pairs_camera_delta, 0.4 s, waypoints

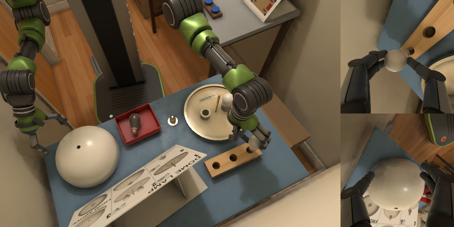R -415 82 868, 27 52 81, 33 -84 43, 99, tips 0 -59 146, 12 58 147, -12 58 147. L 277 92 795, 51 66 55, -64 -14 76, 38, tips 0 27 144, 12 -28 146, -12 -27 146. Base. Camera 868, -5 -46 -89

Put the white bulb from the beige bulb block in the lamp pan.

R: position x=+0 y=+0 z=+0 grip=-1 thumb thumb_x=+0 thumb_y=+0 thumb_z=+0 index index_x=+0 index_y=+0 index_z=+0 middle middle_x=+0 middle_y=+0 middle_z=+0 | L: position x=-1 y=-3 z=-4 rotation rx=-0.2 ry=-0.1 rz=-0.8 grip=-15 thumb thumb_x=+0 thumb_y=-25 thumb_z=-10 index index_x=+0 index_y=+21 index_z=-6 middle middle_x=+0 middle_y=+21 middle_z=-6 | base forward=+0 left=+0 turn_left=+0.0
